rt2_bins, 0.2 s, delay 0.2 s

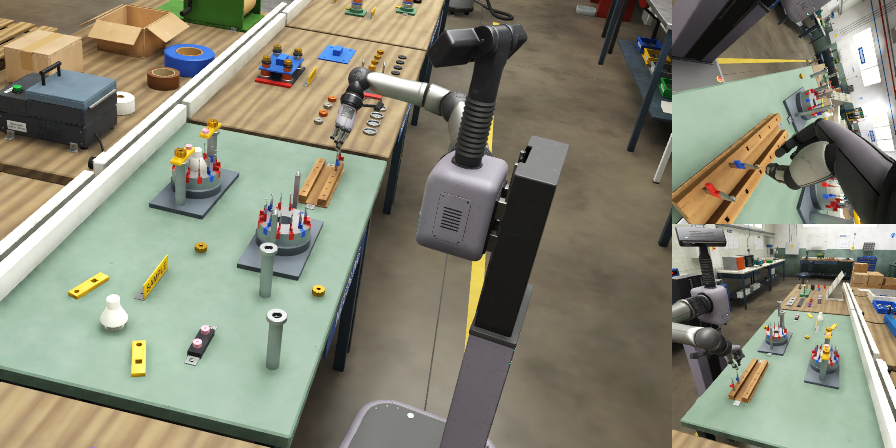R 467 -331 113, 25 8 -97, -27 96 1, 5, tips 13 27 104, 13 52 105, 5 37 63, -9 34 56. Base. Camera -157 1504 1000, 27 -82 -51, -92 -37 11

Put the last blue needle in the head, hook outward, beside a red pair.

0 128 128 120 127 128 127 239 128 128 128 128 128 128 128 128 128 128 128 128 128 128 128
